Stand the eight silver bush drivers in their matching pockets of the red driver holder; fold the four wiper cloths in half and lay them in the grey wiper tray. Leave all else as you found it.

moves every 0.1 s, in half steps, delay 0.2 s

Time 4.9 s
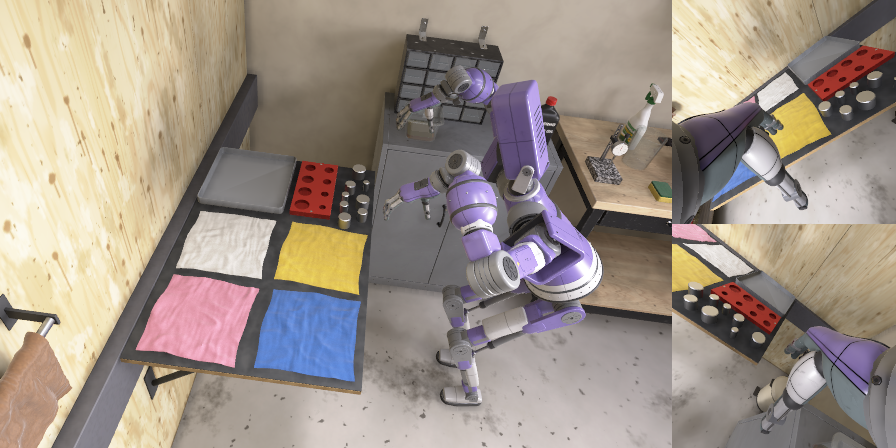C543 R594721616500600500400500508096t515488623i521606624m504606625r487607622e675707651 L574720500500600500600500492096t515512623i521394624m504394625r487393622e612699428

hold
B501502500
B505507500
B511514500
B517521500
B521526499
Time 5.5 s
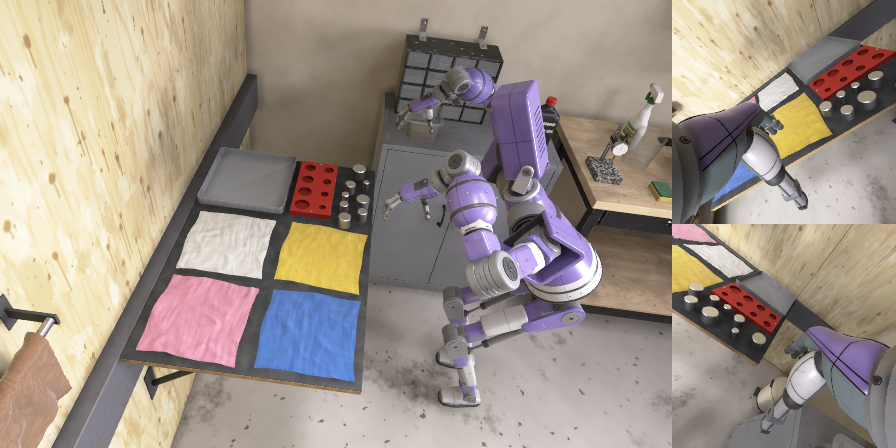C543 R593721614500600500400500508096t515488623i521606624m504606625r487607622e673707648 L572720498500600500600500492096t515512623i521394624m504394625r487393622e609699425

B524530499
B526534499
B527535500
B527536499
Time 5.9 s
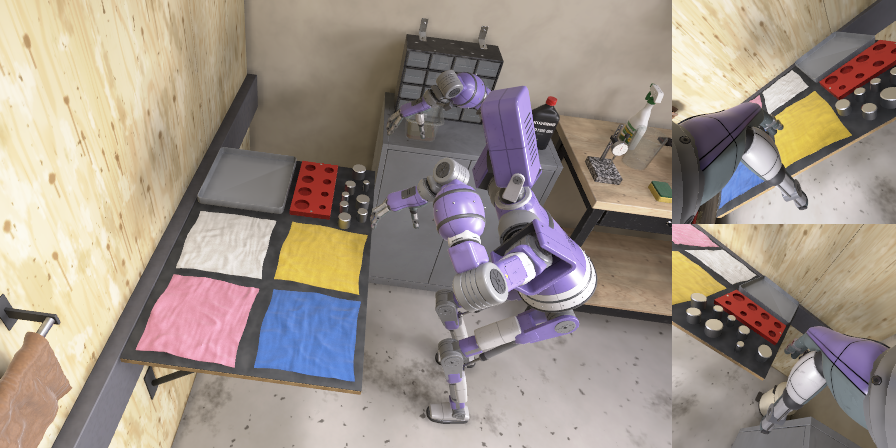C543 R582721603500600500400500508096t515488623i521606624m504606625r487607622e663707637 L561720486500600500600500492096t515512623i521394624m504394625r487393622e599699414

B526534499
B524531499
B521526500
B516521500
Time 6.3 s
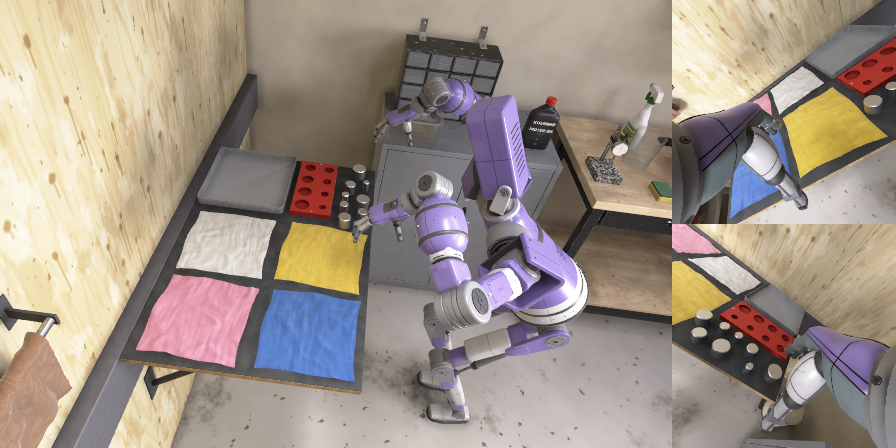C543 R570721589500600500400500509096t515488623i521606624m504606625r487607622e651707624 L549720473500600500600500492096t515512623i521394624m504394625r487393622e586699401

B511514500
B505507500
hold
hold
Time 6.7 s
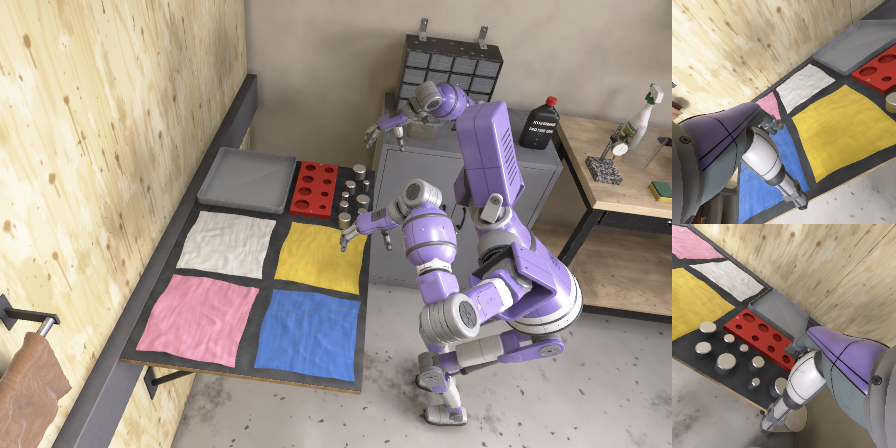C543 R564721583500600500400500509096t515488623i521606624m504606625r487607622e645706617 L543720466500600500600500492096t515512623i521394624m504394625r487393622e581699395

hold
hold
hold
hold
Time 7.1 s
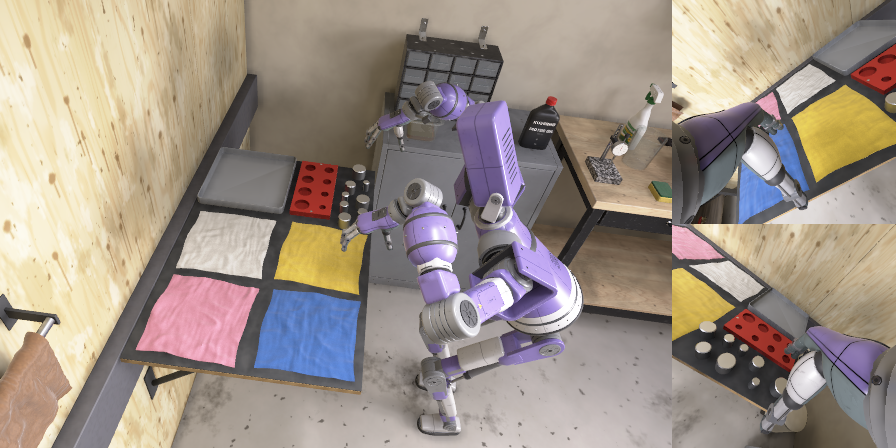C543 R564721583500600500400500509096t515488623i521606624m504606625r487607622e645707618 L543720467500600500600500492096t515512623i521394624m504394625r487393622e581699395

Ri501500500r500489501
Ri502500500m501500500r500458494
Rm502500500r502436467
Ri502500500m502500500r503448447
Rr502476456
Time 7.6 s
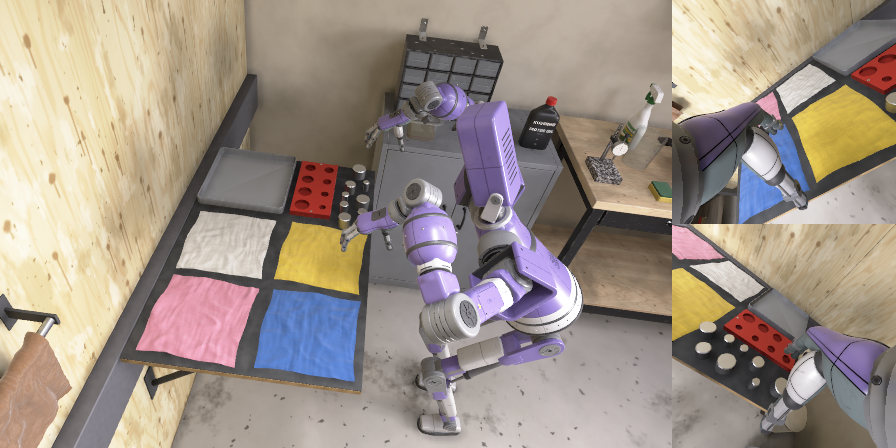C543 R564721583500600500400500509096t515488623i522605624m504606625r487579621e645707618 L543720467500600500600500492096t515512623i521394624m504394625r487393622e581699395

Rr501495477
Rr500499493
Ri500498501r500500495
R491512510t500506501i500491501m500494500
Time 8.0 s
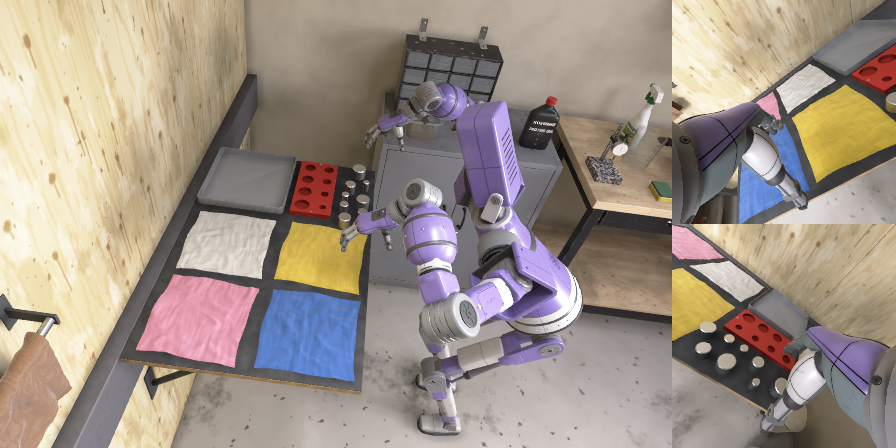C543 R564721583500600500400500509096t515488623i524605624m506606625r490540571e645707617 L543720467500600500600500492096t515512623i521394624m504394625r487393622e581699395

R481532523t500511501i500486501m500488500
R468554538t500511501i500488500m500488500
R459568548t500506500i500497499m500490500
R457572550t500506500i500498500
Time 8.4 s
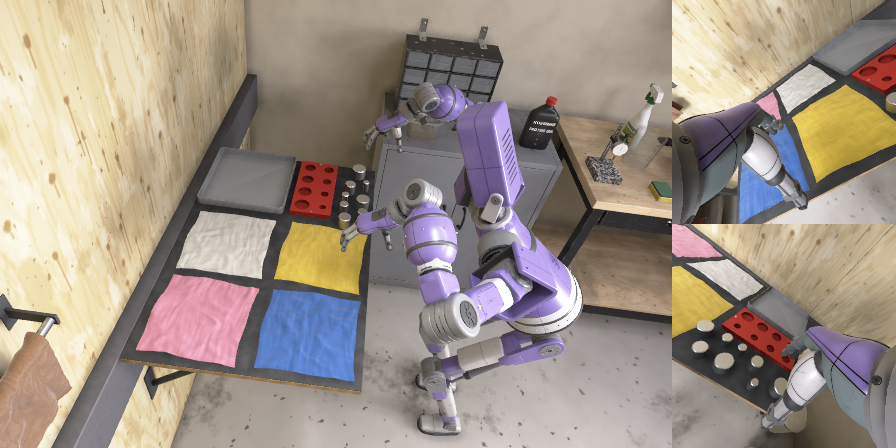C543 R562726586500600500400500508085t515496624i524594626m506598625r490540567e644711619 L543720467500600500600500492096t515512623i521394624m504394625r487393622e581699395

R457574552i500498500m500499500r500500499
R459568548t500511501i500493501m500496500r500500497
R464560542t500501500i500499500m500499500r501500500
R476538527i500501500r500500501
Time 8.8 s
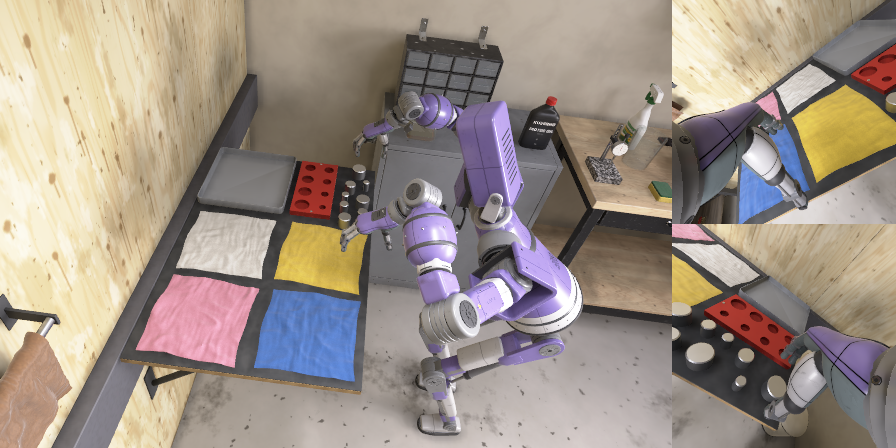C543 R553741597500600500400501508073t515503624i524590625m506592625r490540566e642719620 L543720467500600500600500492096t515512623i521394624m504394625r487393622e581699395

R489516511
R498502502
hold
Rt500501500m500499500
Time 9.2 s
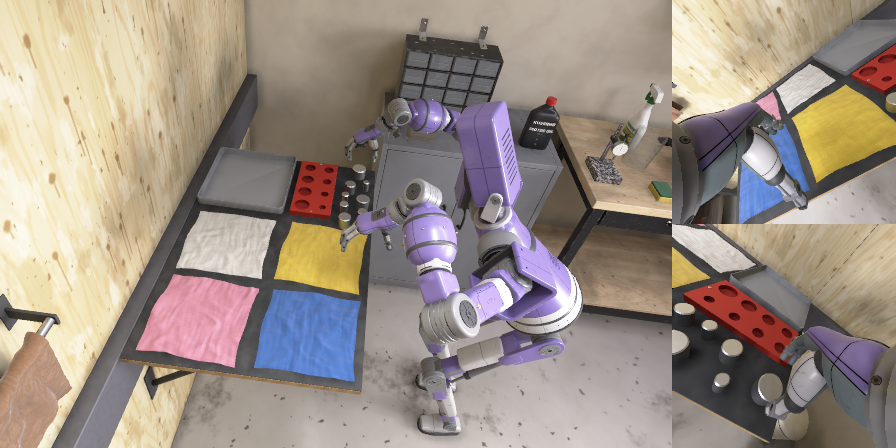C543 R548748602500600500400500508072t515504624i524590626m506590625r490540566e642719620 L543720467500600500600500492096t515512623i521394624m504394625r487393622e581699395

R500506500t500503500i500499500
R498516502t500508500i500497500m500496500r500500498
R498528502t500503500i500499500m500499500r500500499
R498534502t500499500r501500500
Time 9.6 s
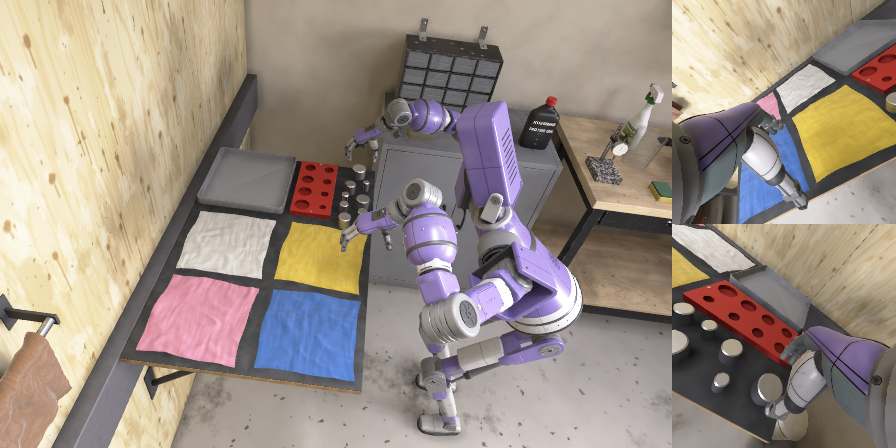C543 R548748602500600500400500509070t515505624i524589626m506589625r490540566e642720620 L543720467500600500600500492096t515512623i521394624m504394625r487393622e581699395

R498538502r500500501
R498538502
R500536500
R500530500
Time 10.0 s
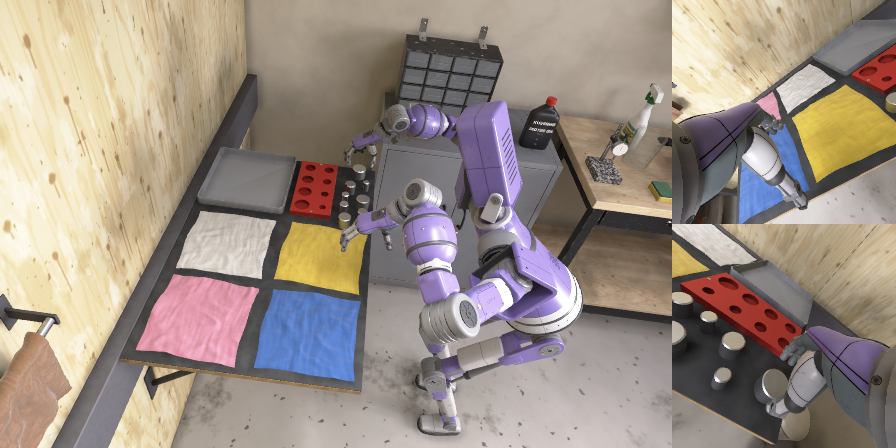C543 R548756602500600500400500509068t515506624i524588626m506588625r490540566e642726620 L543720467500600500600500492096t515512623i521394624m504394625r487393622e581699395

R500520500
R500510500
hold
hold
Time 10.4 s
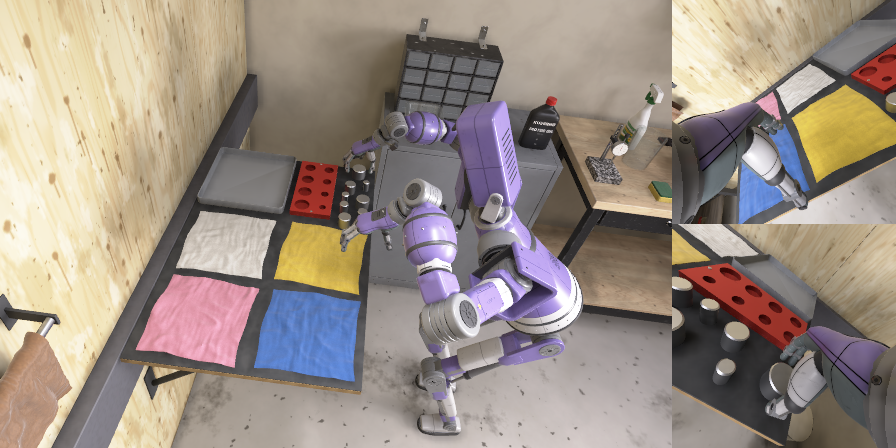C543 R548761602500600500400500508068t515505624i524588626m506588625r490540566e642730620 L543720467500600500600500492096t515512623i521394624m504394625r487393622e581699395

R500498500
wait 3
R500498502
hold
hold
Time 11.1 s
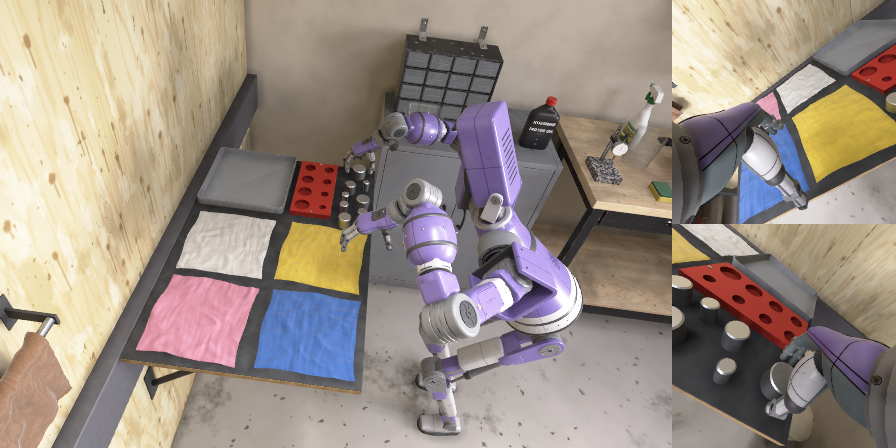C543 R548761602500600500400500508068t515505624i524588626m506588625r490540566e642730620 L543720467500600500600500492096t515512623i521394624m504394625r487393622e581699395

Rt500501500m500499500
R500502498t500507500i500494500m500494500
Rt500512500i500489500m500488500
R500502498500498500500t500512500i500489500m500488500
R500502500t500511500i500488500m500489500
Rt500505499i500498499m500498499r500500499
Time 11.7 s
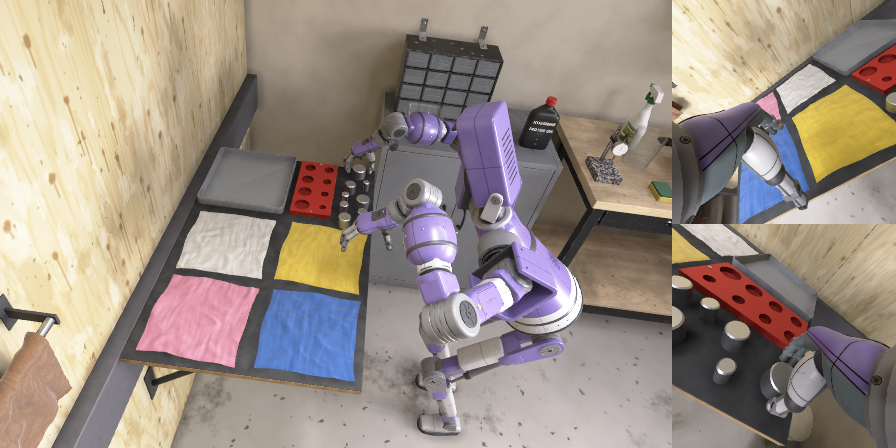C543 R548761602500600500400500508053t515513624i524581626m506580625r490540566e642730620 L543720467500600500600500492096t515512623i521394624m504394625r487393622e581699395

Rt501514498i499495499m500495498r500500497
Rt502525494i499491498m500490496
Rt502526494i499489498m500488496r500500497
Rt502527493i499485497m500484496r500500497
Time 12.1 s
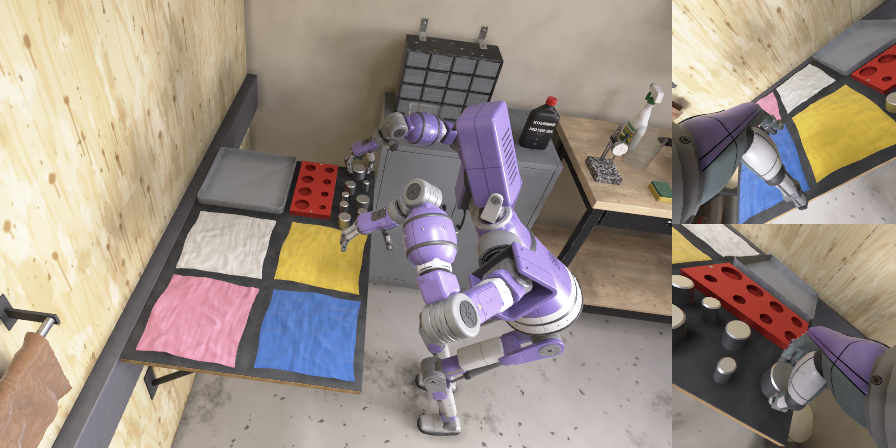C543 R548761602500600500400500508045t515517624i524576625m506577625r490540565e642730620 L543720467500600500600500492096t515512623i521394624m504394625r487393622e581699395

Rt502527493
Rr500500497
Rr500501497
hold
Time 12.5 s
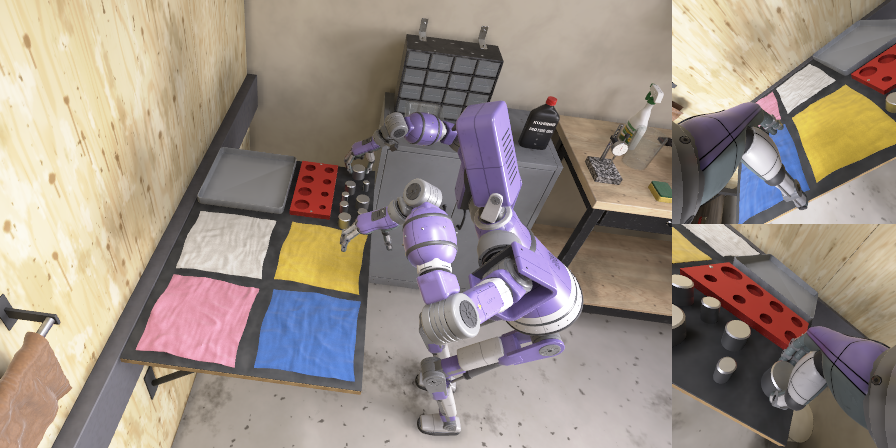C543 R548761602500600500400500508042t515519624i524576625m506576625r490540561e642730620 L543720467500600500600500492096t515512623i521394624m504394625r487393622e581699395

Rt501526494i498487498m500486496r500501497
Rt501525494r500501498
Rt501524494i498488498r500501498
R500502500t502523495m500487497r500501499
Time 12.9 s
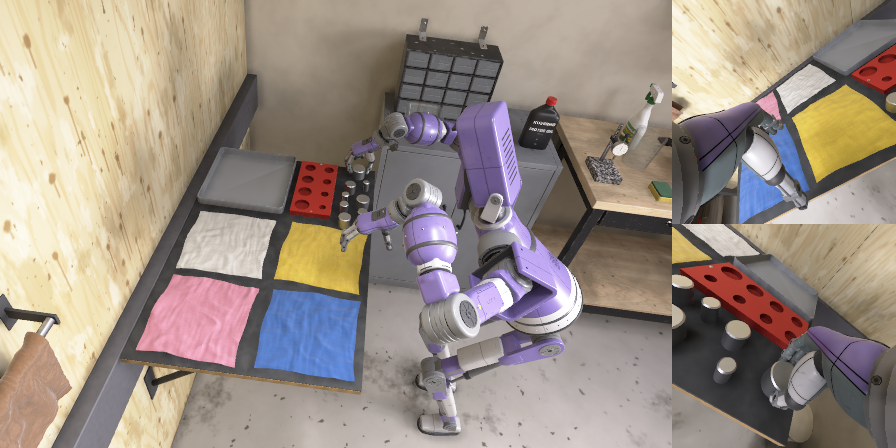C543 R548761602500600500400500508042t515519624i524575625m506576625r490542557e642730620 L543720467500600500600500492096t515512623i521394624m504394625r487393622e581699395

Ri499489498r500501499
Rt501522495m500488497
hold
R500490500i499490498
R500470500500502500500
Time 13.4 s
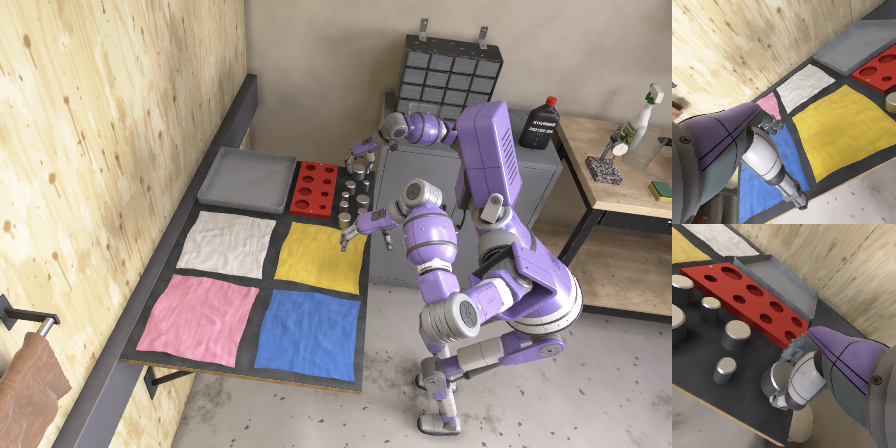C543 R548761602500600500400500508043t515518624i524575625m506576625r490543556e642730620 L543720467500600500600500492096t515512623i521394624m504394625r487393622e581699395

R492450496
R485438485
R472446472
R458466458
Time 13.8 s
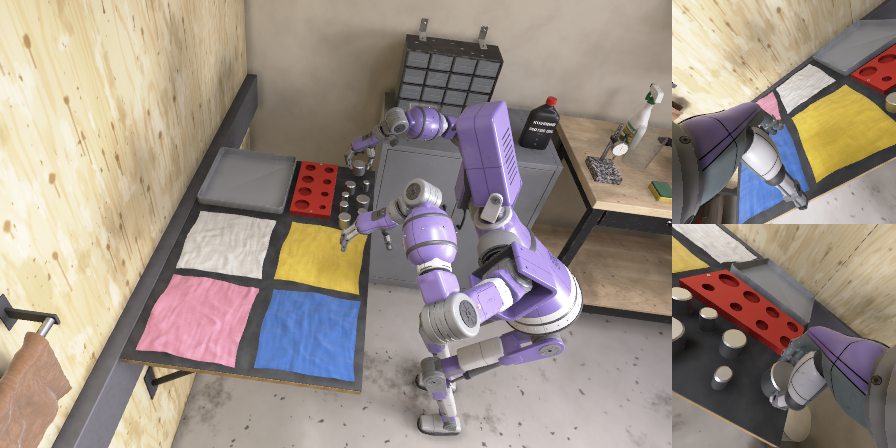C543 R546753601500600500400500509043t515518624i524575625m506576625r490543556e642718620 L543720467500600500600500492096t515512623i521394624m504394625r487393622e581699395

R447484447
R439494438
R436498436
R432498430
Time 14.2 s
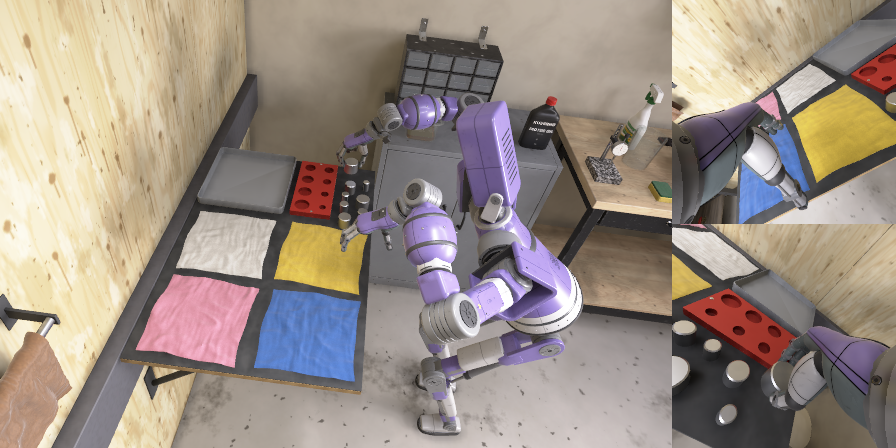C543 R536748591501600500400501509043t515518624i524575625m506576625r490543556e631695613 L543720467500600500600500492096t515512623i521394624m504394625r487393622e581699395

R430498428
R426500424
R428500426
R430500426t502522495i498489498e423494451
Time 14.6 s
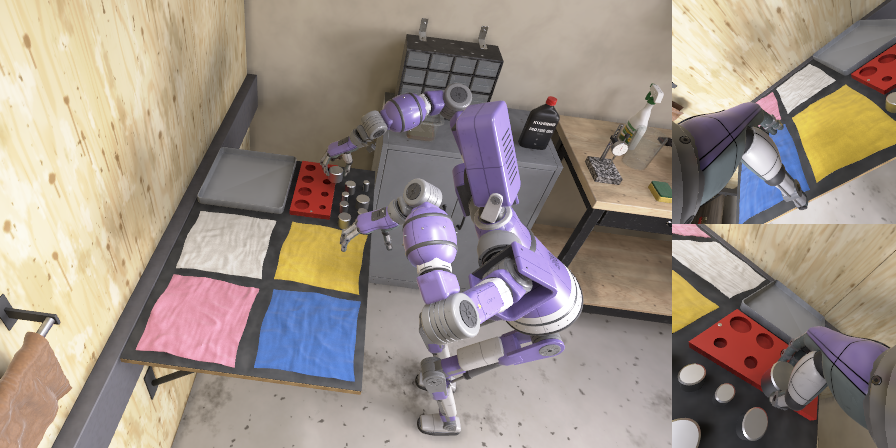C543 R522749576501600500400501509043t515518624i524575625m506576625r490543556e614684602 L543720467500600500600500492096t515512623i521394624m504394625r487393622e581699395

R434498432e428516464
R439500440e436528470
R447504447e443532475
R454510457e451534479
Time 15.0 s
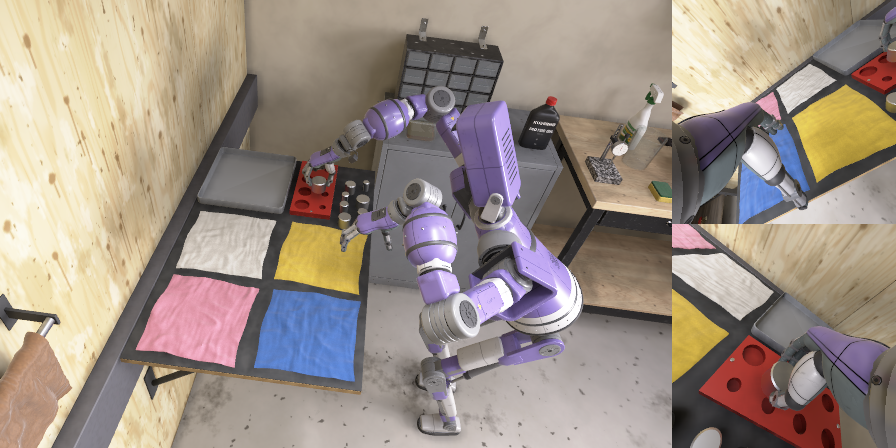C543 R508749561501600500400501509043t515518624i524575625m506576625r490543556e598686592 L543720467500600500600500492096t515512623i521394624m504394625r487393622e581699395

R462518464e457536483
R468530468e461540486
R479528481e474532493
R490514491e488514495
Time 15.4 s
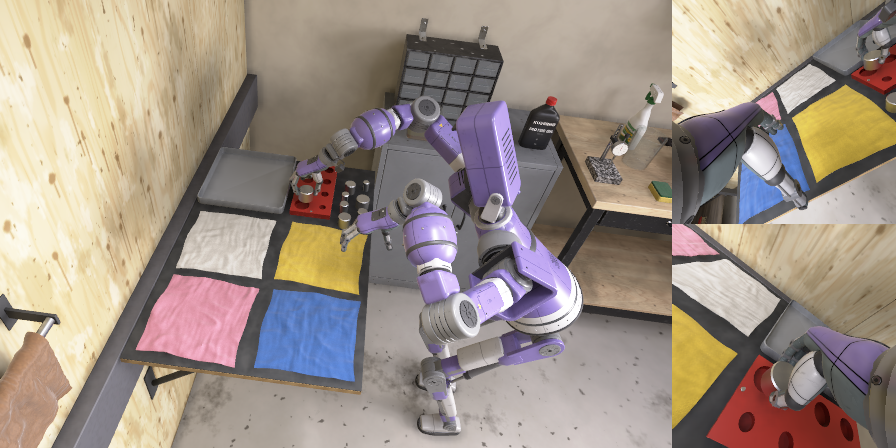C543 R499753552500600500400500509043t515518624i524575625m506576625r490543556e588694588 L543720467500600500600500492096t515512623i521394624m504394625r487393622e581699395

hold
hold
R500498500
hold
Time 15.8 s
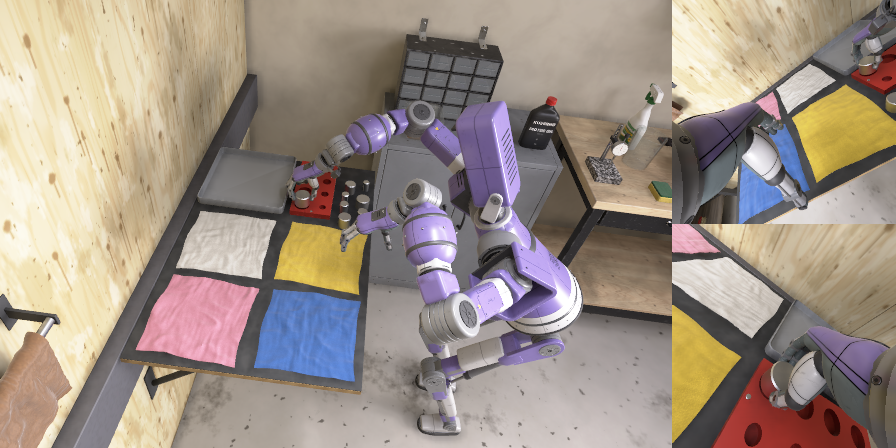C543 R498755551500600500400500509043t515518624i524575625m506576625r490543556e587695588 L543720467500600500600500492096t515512623i521394624m504394625r487393622e581699395

hold
R500502500
R500504500
R500506502498500500500e498516508
R500506502e497520510
R500508502e496516506
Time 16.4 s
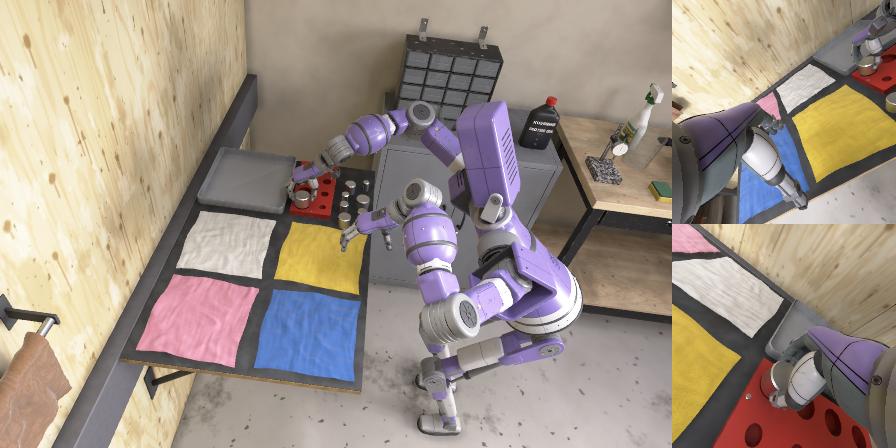C543 R498756551500600500400500509043t515518624i524575625m506576625r490543556e587697588 L543720467500600500600500492096t515512623i521394624m504394625r487393622e581699395

R500506500
R500506498
R500508500
R500508500
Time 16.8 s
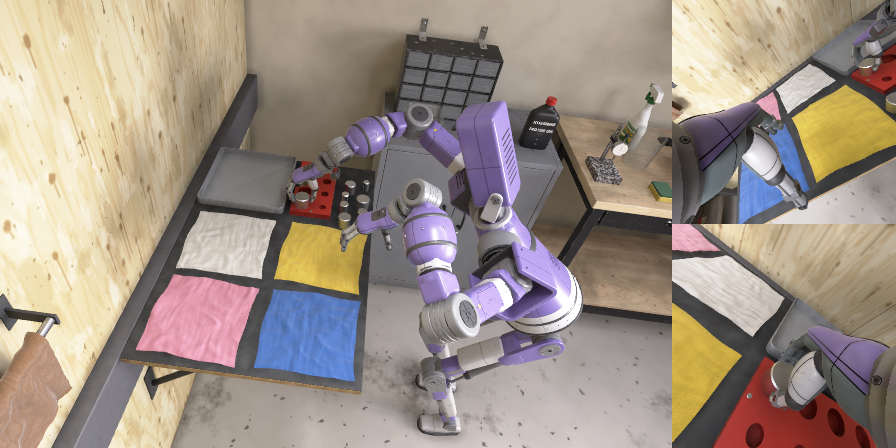C543 R498757552500600499400500509043t515518624i524575625m506576625r490543556e586699589 L543720467500600500600500492096t515512623i521394624m504394625r487393622e581699395

R500508500
R500506500
R500506500
R500506500
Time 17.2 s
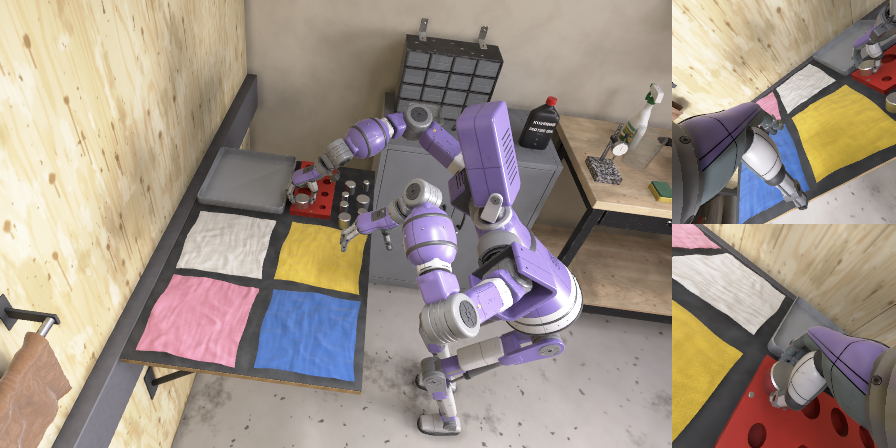C543 R498759552500600499400500509043t515518624i524575625m506576625r490543556e586699589 L543720467500600500600500492096t515512623i521394624m504394625r487393622e581699395

R500508500
R502508500
R500500500
Rt502523494i499489498m499487496
